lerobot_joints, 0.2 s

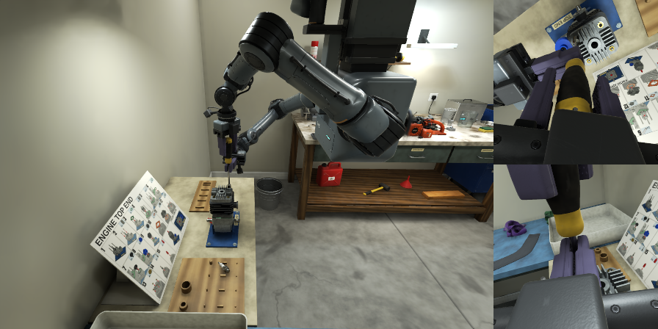R joints 44 57 -78 113 -1 26 53, 434 -32 306, 18 98 0, 98 -18 0, 6. L joints 127 2 -116 99 -60 33 -35, 435 -30 384, 0 0 -100, 67 74 0, 44. Torso joints 721. Base. Camera 354 832 772, 1 -89 -46, -100 -1 0
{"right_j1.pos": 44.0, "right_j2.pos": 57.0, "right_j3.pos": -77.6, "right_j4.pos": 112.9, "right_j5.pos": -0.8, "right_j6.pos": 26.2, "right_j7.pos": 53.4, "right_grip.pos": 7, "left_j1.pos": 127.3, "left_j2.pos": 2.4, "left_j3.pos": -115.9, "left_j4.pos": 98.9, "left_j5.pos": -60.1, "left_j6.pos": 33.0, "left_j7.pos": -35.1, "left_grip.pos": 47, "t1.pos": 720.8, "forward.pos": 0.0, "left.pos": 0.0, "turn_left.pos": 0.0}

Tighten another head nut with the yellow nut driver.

{"right_j1.pos": 43.9, "right_j2.pos": 57.0, "right_j3.pos": -77.6, "right_j4.pos": 112.9, "right_j5.pos": -0.8, "right_j6.pos": 26.2, "right_j7.pos": 53.5, "right_grip.pos": 4, "left_j1.pos": 124.7, "left_j2.pos": 3.2, "left_j3.pos": -112.8, "left_j4.pos": 98.2, "left_j5.pos": -64.5, "left_j6.pos": 31.2, "left_j7.pos": -9.4, "left_grip.pos": 47, "t1.pos": 720.8, "forward.pos": 0.2, "left.pos": 0.0, "turn_left.pos": 0.0}
